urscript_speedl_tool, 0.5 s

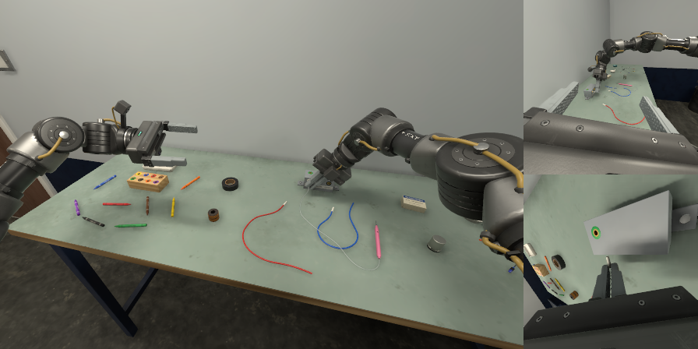R 161 442 578, -53 83 17, 81 56 -18, 4. L -185 251 493, 100 7 0, -2 25 -97, 110. Camera 486, 0 57 82, 100 0 0

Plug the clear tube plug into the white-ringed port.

speedl(in_tool([0.015, 0.000, 0.001, 0.00, 0.00, 0.00]), a=5) # right
rq_move(255) # right
speedl(in_tool([0.000, 0.000, 0.000, 0.00, 0.00, 0.00]), a=5) # left
rq_move(0) # left
